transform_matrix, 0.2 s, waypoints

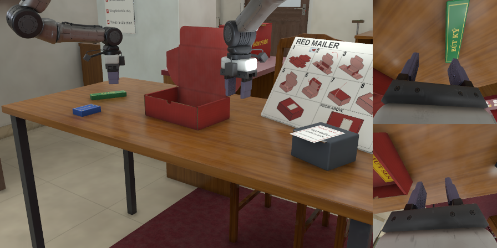R 278 -303 932, 0 0 -100, 25 -97 0, 43. L 132 305 887, 0 0 -100, 43 90 0, 65. Base. Camera -450 -1162 1208, 51 80 -32, 84 -54 -1
right matrix: 0.969 0.249 0.001 0.278 0.249 -0.969 0.000 -0.303 0.001 0.000 -1.000 0.932; gripper: 0.043
left matrix: -0.902 0.431 -0.002 0.132 0.431 0.902 -0.004 0.305 0.000 -0.005 -1.000 0.887; gripper: 0.065
base: 0.000 0.000 0.000

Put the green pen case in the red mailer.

left matrix: -0.958 0.286 -0.002 0.127 0.286 0.958 0.001 0.332 0.002 0.000 -1.000 0.880
